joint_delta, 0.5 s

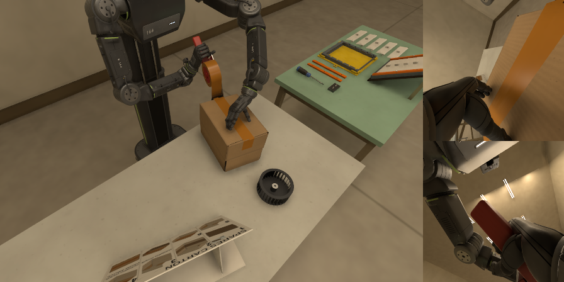R joints 22 15 -88 100 46 67 -13, 285 139 345, 39 85 35, 14 -43 89, 0, tips -5 18 101, 16 26 67, 6 25 66, -7 22 65, -16 22 64. L joints 82 16 -109 62 -46 36 82, 602 -19 201, 40 -15 -90, 33 94 -1, 81, tips 9 10 103, 14 -90 104, 3 -87 105, -10 -89 102, -23 -87 86. Torso joints 881. Base. Camera 963 -576 893, -42 46 -78, 71 70 4

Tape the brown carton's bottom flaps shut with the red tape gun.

R494496510441461524546500t498505499i500499494m499500495r500501495l503500495 L491490499480499506493500t504498501i503503502m500500500l500500500 B500500500
